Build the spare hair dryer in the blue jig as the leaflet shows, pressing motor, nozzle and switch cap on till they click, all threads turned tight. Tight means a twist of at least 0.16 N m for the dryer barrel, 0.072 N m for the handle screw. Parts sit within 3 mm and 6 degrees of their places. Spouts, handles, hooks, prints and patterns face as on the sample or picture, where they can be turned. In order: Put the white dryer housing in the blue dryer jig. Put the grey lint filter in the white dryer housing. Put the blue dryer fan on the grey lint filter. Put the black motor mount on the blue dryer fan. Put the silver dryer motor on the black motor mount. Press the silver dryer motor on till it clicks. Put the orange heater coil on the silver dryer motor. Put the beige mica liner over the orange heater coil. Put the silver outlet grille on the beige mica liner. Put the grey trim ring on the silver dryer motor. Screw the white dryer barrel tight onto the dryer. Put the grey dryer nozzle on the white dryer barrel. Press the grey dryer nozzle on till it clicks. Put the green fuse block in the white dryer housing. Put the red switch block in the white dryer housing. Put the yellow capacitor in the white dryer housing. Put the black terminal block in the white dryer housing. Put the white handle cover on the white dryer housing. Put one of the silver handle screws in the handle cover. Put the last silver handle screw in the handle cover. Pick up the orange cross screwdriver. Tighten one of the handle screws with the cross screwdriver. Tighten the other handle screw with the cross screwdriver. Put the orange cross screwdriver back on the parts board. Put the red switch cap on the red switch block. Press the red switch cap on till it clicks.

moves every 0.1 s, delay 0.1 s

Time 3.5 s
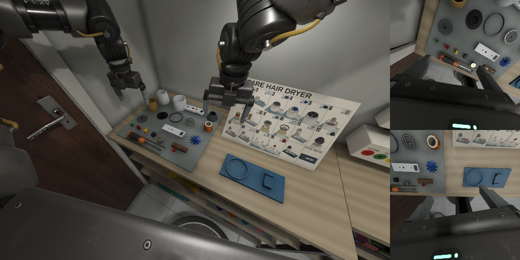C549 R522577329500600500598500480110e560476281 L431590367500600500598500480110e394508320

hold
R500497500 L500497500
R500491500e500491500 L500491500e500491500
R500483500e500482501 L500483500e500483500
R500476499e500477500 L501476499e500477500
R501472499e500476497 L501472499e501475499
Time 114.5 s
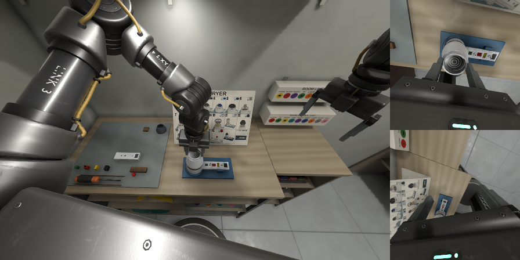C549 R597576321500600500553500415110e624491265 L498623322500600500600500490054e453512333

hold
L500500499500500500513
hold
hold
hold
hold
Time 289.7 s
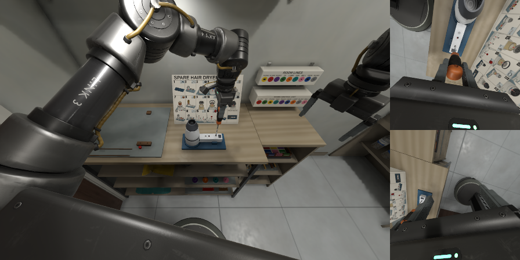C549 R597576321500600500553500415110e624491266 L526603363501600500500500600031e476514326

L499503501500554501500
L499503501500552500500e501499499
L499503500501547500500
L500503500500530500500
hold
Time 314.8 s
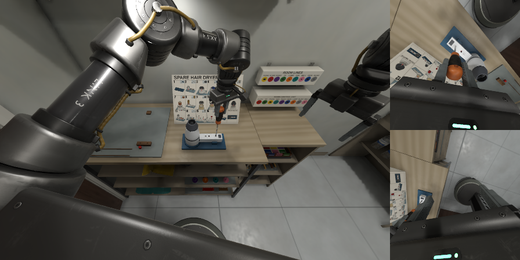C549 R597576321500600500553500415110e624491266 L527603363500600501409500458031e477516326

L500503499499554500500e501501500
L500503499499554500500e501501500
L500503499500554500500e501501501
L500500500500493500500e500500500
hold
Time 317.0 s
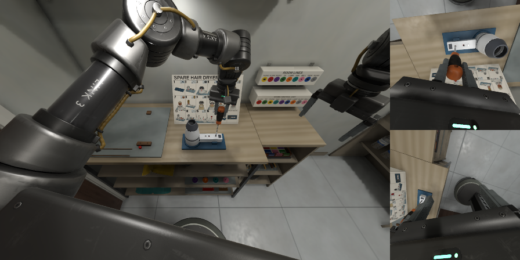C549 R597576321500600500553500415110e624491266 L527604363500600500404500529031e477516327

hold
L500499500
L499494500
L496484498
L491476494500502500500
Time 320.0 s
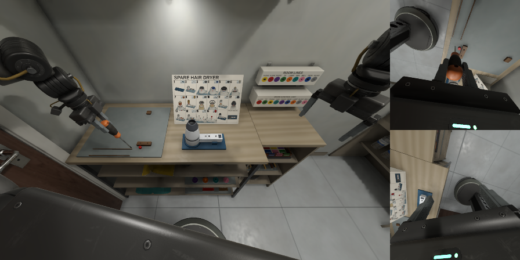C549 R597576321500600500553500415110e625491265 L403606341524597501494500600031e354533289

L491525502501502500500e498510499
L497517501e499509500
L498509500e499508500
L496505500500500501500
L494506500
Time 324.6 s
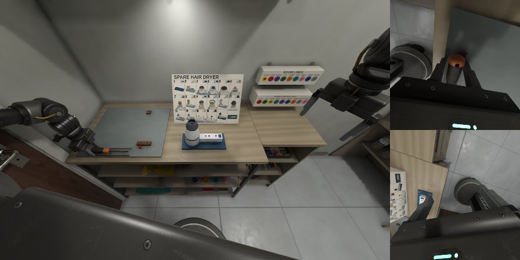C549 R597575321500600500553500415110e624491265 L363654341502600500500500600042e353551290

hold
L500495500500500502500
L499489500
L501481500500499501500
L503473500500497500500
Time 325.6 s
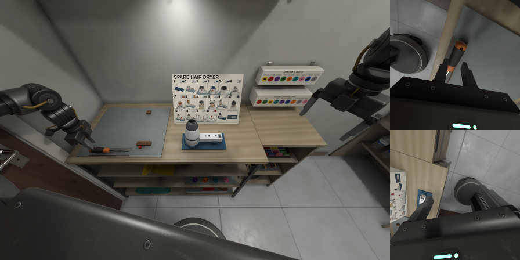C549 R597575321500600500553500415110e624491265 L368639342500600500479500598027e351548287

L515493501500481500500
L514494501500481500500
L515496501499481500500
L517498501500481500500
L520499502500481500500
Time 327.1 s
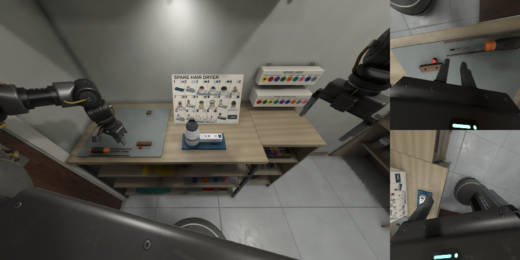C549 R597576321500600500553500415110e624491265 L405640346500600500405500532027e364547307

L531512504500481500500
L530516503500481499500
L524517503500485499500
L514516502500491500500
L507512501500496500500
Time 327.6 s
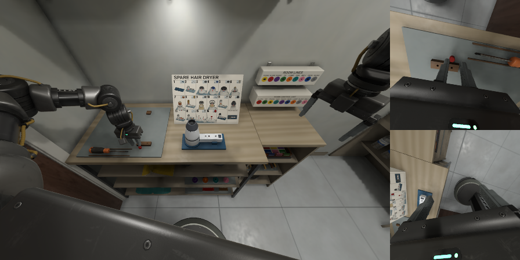C549 R597576321500600500553500415110e624491265 L420647348500600500400500502027e374550318

hold
hold
L500499500501500500500
L500500500
L500501500
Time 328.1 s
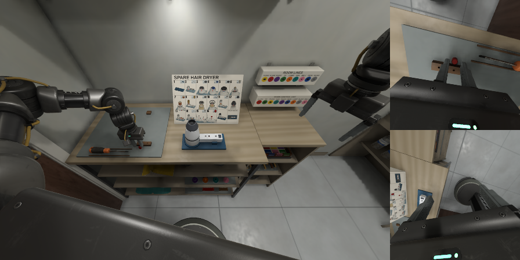C549 R597576321500600500553500415110e624491265 L421650349500600500400500499027e376552320

L500505500
L500509499
L500511499
L500511500
L499508500
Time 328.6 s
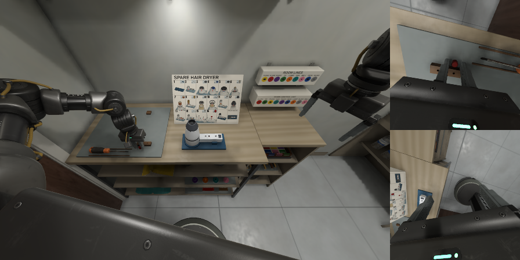C549 R597576321500600500553500415110e624491265 L421653348500600500400500500027e376554320

L499504500
L500501500
hold
L500500500500500500483
hold
hold
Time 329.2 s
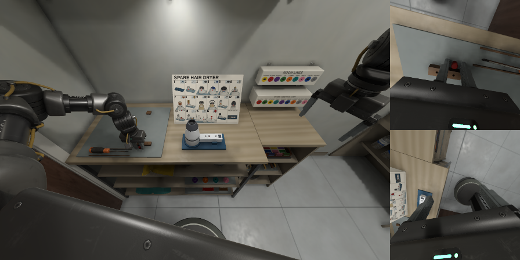C549 R597576321500600500553500415110e624491265 L421655349500600500400500499027e377555320

L500500499
hold
hold
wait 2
L501493500
L504486499500501500500
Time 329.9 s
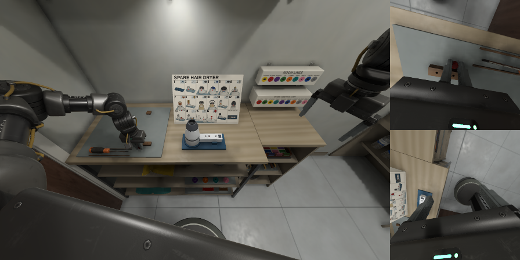C549 R597576321500600500553500415110e624491265 L421655348500600500400500499015e377555320

L515478497500506500500
L528475495500511500500e514484512
L539476493500516500500e525483517
L546480491499518500500
L550483490499519500500
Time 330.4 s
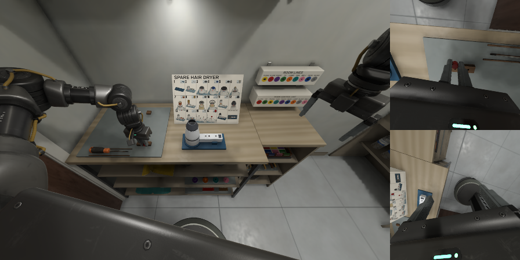C549 R597575321500600500553500415110e624490266 L434643346500600501401500517015e382548324

L551483491500519500500
L550485491500518500500
L551486490500518500500e546488519
L552486491500518500500e551479516
L552487492500519500500e552478513
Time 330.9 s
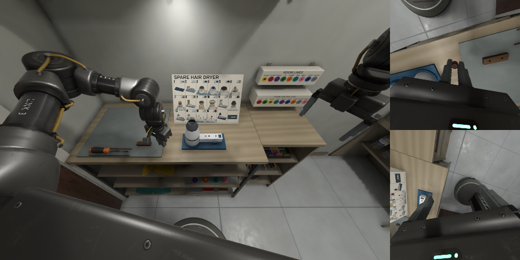C549 R597576321500600500553500415110e624491265 L460636342500600500413500549015e403544335

L549489493499519500500e549486509
L547488496500518499500
L543492498500518499500
L541492500500518500500
L538494503500518500500
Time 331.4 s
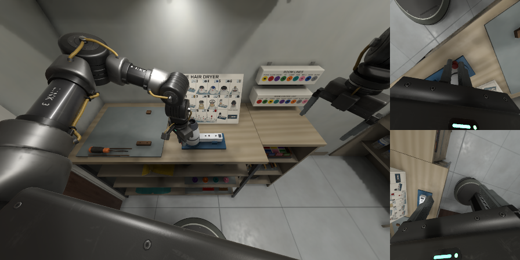C549 R597575321500600500553500415110e624490265 L485629340500600500434500575015e428535340

L536496506500519500500
L532499510500518499500
L529501513500518499500
L525503517500519500500
L523505521501519500500
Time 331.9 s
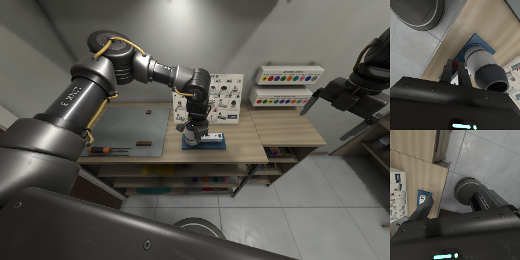C549 R597575321500600500553500415110e624490265 L502628345500600500462500593015e445534340

L524508526501519500500
L523511529500518500500
L523515530500516500500
L522519529501512499500
L515519520501507499500
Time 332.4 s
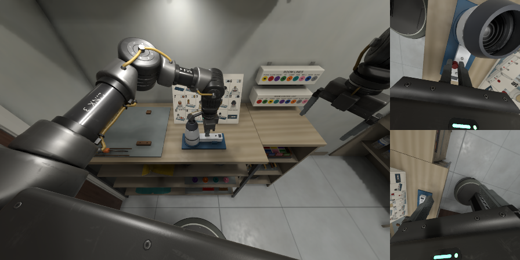C549 R597575321500600500553500415110e624490265 L514634359499600499493501600015e461538338

L506516509501503500500
L501510502
hold
hold
L500499500
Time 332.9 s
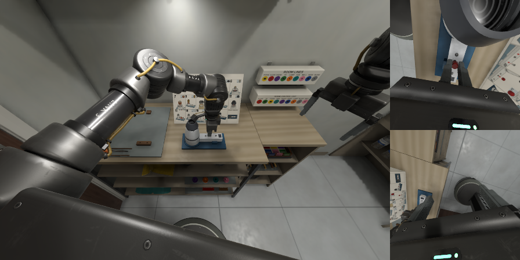C549 R597575321500600500553500415110e624490265 L517640363500600500497500600015e468543337

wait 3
L499501500
L499503500
L500505500
L500505500
L500506499
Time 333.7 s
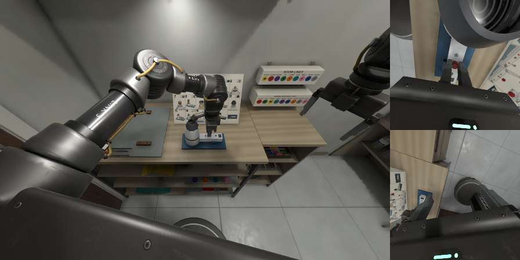C549 R597575321500600500553500415110e624490265 L517641363500600500497500600015e468544337

L500506499
hold
L500500500
hold
hold
hold
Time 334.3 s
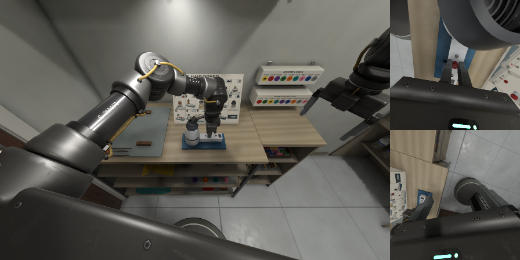C549 R597575321500600500553500415110e624490265 L517643363500600500497500600015e468545337

hold
hold
L499500500500500500510
L499500500500500500506
hold
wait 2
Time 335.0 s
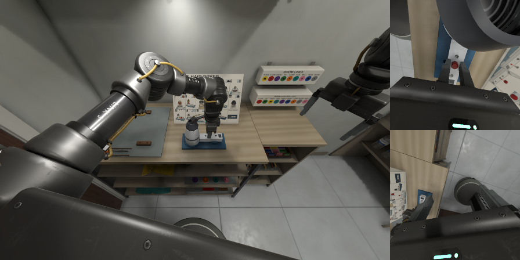C549 R597575321500600500553500415110e624490265 L517643363500600500497500600021e468545337

L500497500
L500493500
L501492500
L501493500
L501495500
L501497500
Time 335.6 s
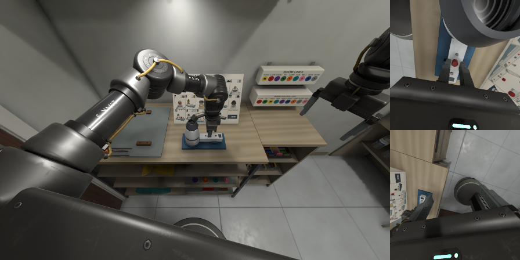C549 R597575321500600500553500415110e624490265 L517640363500600500497500600021e468543337

hold
L500500500500500500479
hold
hold
hold
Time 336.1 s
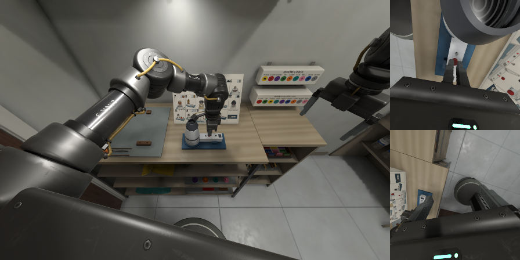C549 R597575321500600500553500415110e624490265 L517639363500600500497500600001e468543337

hold
L500503499
L500507499
L500509500
L500510500
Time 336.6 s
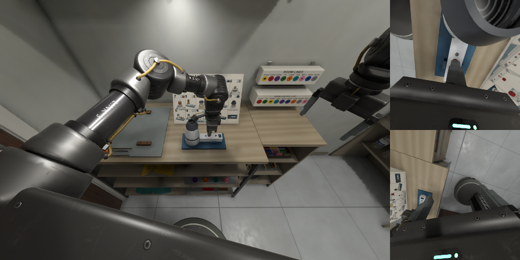C549 R597575321500600500553500415110e624490265 L517640363500600500497500600000e468544337

L500512500
L500514500
hold
hold
L499506500
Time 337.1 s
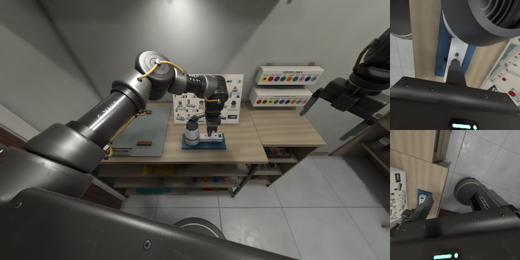C549 R597575321500600501553500415110e624491266 L518641364500600501497499600000e469545337

L499497500
L500482499
L501465496
L502454489
L504450483500500500540
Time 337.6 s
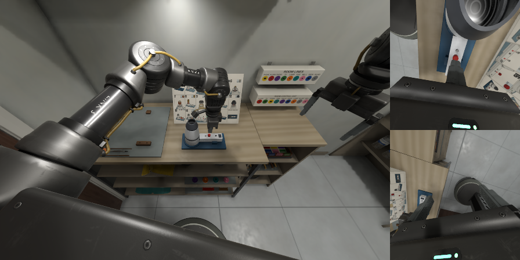C549 R597575320500600500553500415110e624490265 L518631361500600500497500600000e467539336

L506452478500500500540
L508458474499500500540
L509471470499500500540
L509484469499500500540
L508496475500500500529
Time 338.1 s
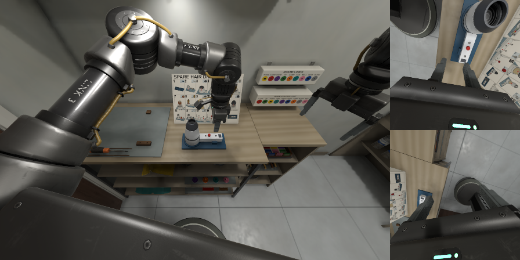C549 R597575321500600500553500415110e624490265 L522611349500600500497500600048e465523334

L505504484
L502506493
L501503498
hold
hold
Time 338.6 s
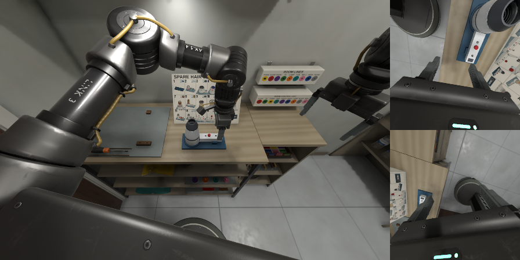C549 R597575321500600500553500415110e624490265 L524612343500600500497500600069e466523333

hold
hold
hold
hold
hold
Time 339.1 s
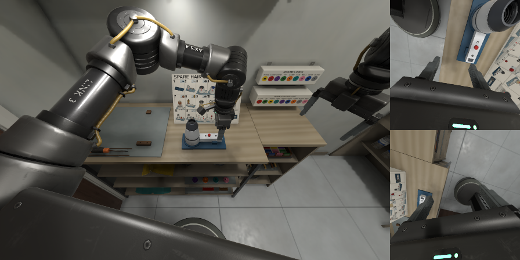C549 R597575321500600500553500415110e624490265 L524612343500600500497500600069e466523333

hold
hold
hold
hold
hold
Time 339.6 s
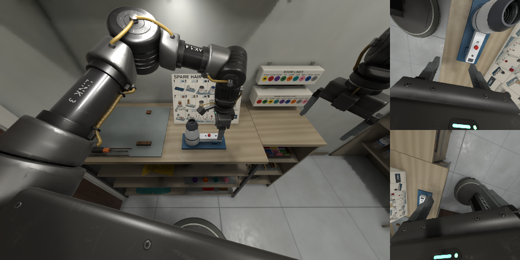C549 R597575321500600500553500415110e624490265 L524612343500600500497500600069e466523333

done
